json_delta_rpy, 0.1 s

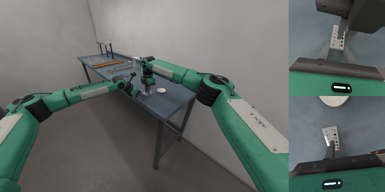R 747 11 892, 2 1 -100, -81 -58 -2, 13. L 737 49 876, 45 -62 -64, -81 -59 0, 39. Camera 145 5 1265, 82 4 -56, 5 -100 0

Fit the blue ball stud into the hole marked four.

{"right": {"position": {"x": 0.1, "y": 0.3, "z": 8.7}, "rotation": {"roll": -0.1, "pitch": 0.1, "yaw": 0.0}, "grip": 0.36}, "left": {"position": {"x": 0.1, "y": 0.4, "z": 1.0}, "grip": 0.29}}
